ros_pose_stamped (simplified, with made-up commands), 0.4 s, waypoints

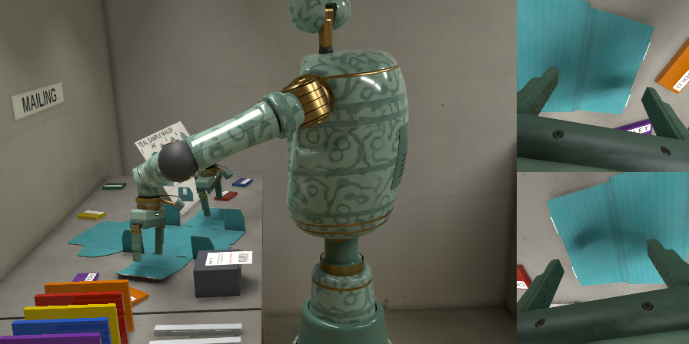R 466 -153 53, 1 -23 -97, 1 97 -23, 100. L 474 272 54, -1 24 -97, 2 97 24, 100. Base. Camera -268 1458 634, 32 -91 -26, -95 -32 -5
right_pose: {position: {x: 0.4662, y: -0.1532, z: 0.0535}, orientation: {x: 0.006, y: 0.993, z: -0.117, w: 0.005}}
right_gripper: {position: 0.1003}
left_pose: {position: {x: 0.4743, y: 0.2724, z: 0.0542}, orientation: {x: -0.009, y: -0.993, z: -0.120, w: 0.008}}
left_gripper: {position: 0.1001}
base: {forward: 0.0000, left: 0.0000, turn_left: 0.000}

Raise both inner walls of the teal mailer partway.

right_pose: {position: {x: 0.4654, y: -0.1788, z: 0.0452}, orientation: {x: 0.006, y: 0.999, z: 0.034, w: 0.007}}
right_gripper: {position: 0.1002}
left_pose: {position: {x: 0.4739, y: 0.2971, z: 0.0453}, orientation: {x: -0.007, y: -0.999, z: 0.035, w: 0.010}}
left_gripper: {position: 0.1000}
base: {forward: -0.0001, left: 0.0001, turn_left: 0.000}
